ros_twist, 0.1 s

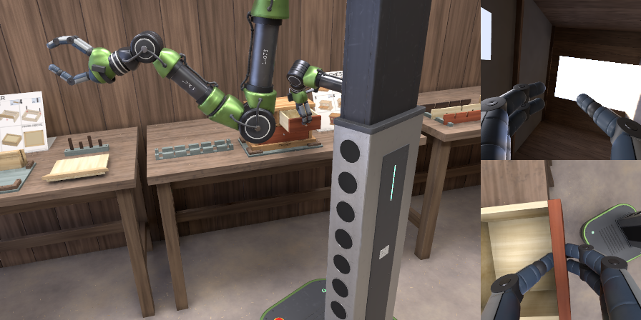R 365 -220 976, -8 -25 -96, -91 42 -4, 7, tips 0 -13 145, 12 12 146, -12 12 146. L 391 664 1353, 56 79 25, 15 21 -97, 40, tips 0 29 145, 12 -28 147, -12 -28 147. Base. Camera -676 888 1489, 73 -54 -41, -61 -79 -5

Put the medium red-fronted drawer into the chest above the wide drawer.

right_twist: {linear: {x: 0.097, y: -0.045, z: 0.004}, angular: {x: 0.00, y: 0.00, z: 0.00}}
right_gripper: {position: 0.000}
right_thumb: {thumb_x: 0.000, thumb_y: 0.000, thumb_z: 0.000}
right_index: {index_x: 0.000, index_y: 0.000, index_z: 0.000}
right_middle: {middle_x: 0.000, middle_y: 0.000, middle_z: 0.000}
left_twist: {linear: {x: 0.000, y: 0.000, z: 0.000}, angular: {x: 0.00, y: 0.00, z: 0.00}}
left_gripper: {position: 0.040}
left_thumb: {thumb_x: 0.000, thumb_y: 0.000, thumb_z: 0.000}
left_index: {index_x: 0.000, index_y: 0.000, index_z: 0.000}
left_middle: {middle_x: 0.000, middle_y: 0.000, middle_z: 0.000}
cmd_vel: {linear: {x: 0.000, y: 0.000}, angular: {z: 0.00}}
